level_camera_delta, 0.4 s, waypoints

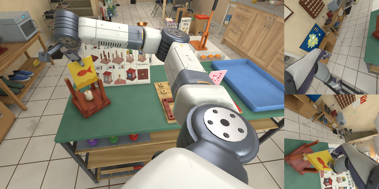R -268 317 524, 18 93 32, -80 -6 60, 0, tips 15 38 124, 23 53 125, 6 51 125, -10 43 56, -22 42 51. L -472 347 193, 0 100 0, 81 0 -58, 96, tips 15 12 123, 21 -106 124, 4 -106 125, -13 -107 122, -28 -104 102. Base. Head -54 44. Camera 621, 0 69 72, 100 0 0

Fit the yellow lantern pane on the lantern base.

R501579500500500500501t500511496i499496499m500493496r500500500l501499501 L500500500 B500500500
